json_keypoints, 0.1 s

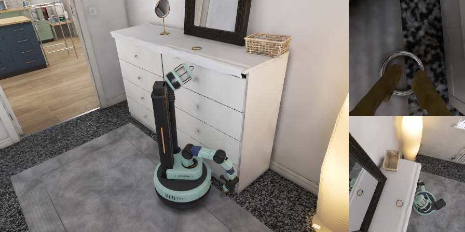R 322 -33 44, -17 37 -91, 89 45 1, 16. Camera 175 -1303 1495, -13 84 -52, 99 10 -7
{"arm": {"points": [342.6, -77.0, 153.8, 305.5, -40.9, 44.1, 338.0, -24.6, 44.5]}}

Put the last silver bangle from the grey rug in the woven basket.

{"arm": {"points": [350.0, -81.4, 148.8, 318.2, -31.6, 42.8, 353.2, -22.0, 43.0]}}
